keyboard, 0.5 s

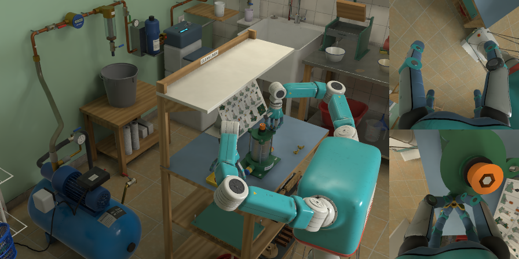R 396 1273 1958, 0 100 0, -10 0 100, 11, tips 0 -13 122, 13 0 122, 0 12 122, -12 0 122. L 133 1174 1463, 0 100 0, 47 0 88, 126, tips 0 73 123, 73 0 123, 0 -73 123, -73 0 123. Base. Camera 1486, 0 55 84, 100 0 0

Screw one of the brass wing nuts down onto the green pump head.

R> r1 e57 x11
